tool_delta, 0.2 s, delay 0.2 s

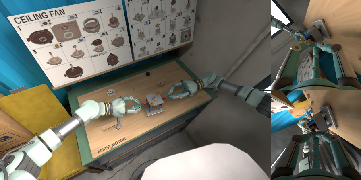R 191 583 373, -93 21 -31, 37 48 -79, 4, tips 0 -9 147, 8 5 147, -10 6 147. L 7 583 308, 84 44 31, -42 90 -12, 8, tips 0 12 146, 10 -6 146, -10 -6 146. Base. Camera 683, -1 82 58, 100 1 0

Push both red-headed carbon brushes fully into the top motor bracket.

R500500500500500500497t500506499i493495497m506496498 L497498504528503497492t500494500i494504500m506504500 B500500500
